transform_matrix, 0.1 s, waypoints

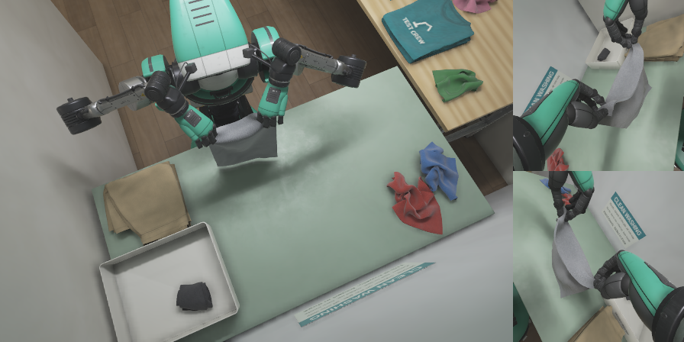R 380 -86 340, 0 0 -100, 80 60 0, 0, tips 14 46 122, 16 60 126, 3 55 124, -12 51 122, -28 54 109. L 381 105 340, 0 0 -100, -80 60 0, 0, tips 23 -42 123, 26 -56 126, 4 -55 126, -12 -49 121, -28 -51 109. Base. Camera 791 -33 1206, -28 6 -96, 29 96 -2
right matrix: -0.604 0.797 -0.004 0.380 0.797 0.604 0.005 -0.086 0.006 -0.001 -1.000 0.340; gripper: 0.000; thumb: 0.014 0.046 0.122; index: 0.016 0.060 0.126; middle: 0.003 0.055 0.124; ring: -0.012 0.051 0.122; little: -0.028 0.054 0.109
left matrix: -0.599 -0.801 0.002 0.381 -0.801 0.599 -0.001 0.105 -0.001 -0.002 -1.000 0.340; gripper: 0.000; thumb: 0.023 -0.042 0.123; index: 0.026 -0.056 0.126; middle: 0.004 -0.055 0.126; ring: -0.012 -0.049 0.121; little: -0.028 -0.051 0.109
base: 0.000 0.000 0.000

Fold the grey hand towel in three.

right matrix: -0.611 0.791 -0.004 0.381 0.791 0.611 0.004 -0.086 0.005 -0.001 -1.000 0.340; thumb: 0.019 0.071 0.108; index: 0.019 0.039 0.118; middle: 0.004 0.049 0.121; ring: -0.012 0.052 0.122
left matrix: -0.593 -0.806 0.002 0.380 -0.806 0.593 0.000 0.105 -0.001 -0.002 -1.000 0.341; thumb: 0.019 -0.071 0.107; index: 0.019 -0.037 0.117; middle: 0.004 -0.045 0.120; ring: -0.012 -0.050 0.122; little: -0.028 -0.052 0.109
base: 0.000 0.001 0.001
